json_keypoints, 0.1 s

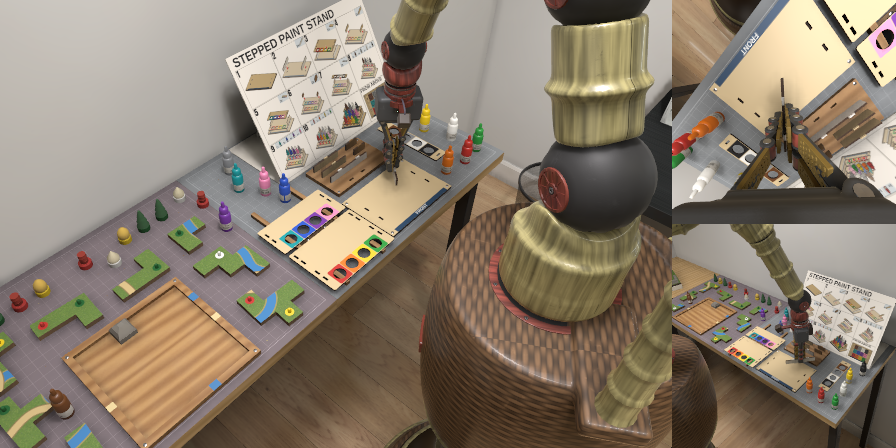R 312 -459 856, 1 0 -100, 96 29 1, 3. Base. Camera 229 581 1722, 14 -68 -72, -98 -20 0
{"arm": {"points": [311.3, -458.9, 975.7, 301.3, -462.0, 855.6, 323.1, -455.3, 855.8]}, "base": [0.0, 0.0, 0.000]}

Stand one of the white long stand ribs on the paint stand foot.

{"arm": {"points": [282.2, -464.0, 974.1, 273.8, -469.6, 854.1, 290.1, -458.0, 854.1]}, "base": [0.1, 0.1, 0.000]}
